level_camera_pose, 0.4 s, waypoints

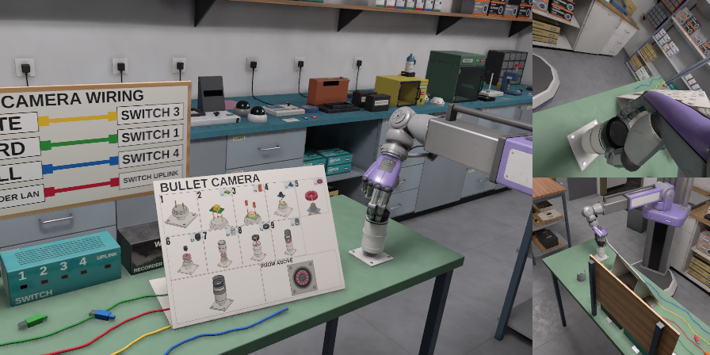R 315 475 1104, -7 99 9, -50 4 -87, 48, tips 15 13 122, 24 76 123, 6 77 123, -8 28 64, -17 31 56. Base. Camera 604, 3 35 94, 100 -8 0
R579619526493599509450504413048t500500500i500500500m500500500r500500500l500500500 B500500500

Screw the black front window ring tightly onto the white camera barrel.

R579619526495600507450503413033t502518497i499491499m500490498r500500498l500500501
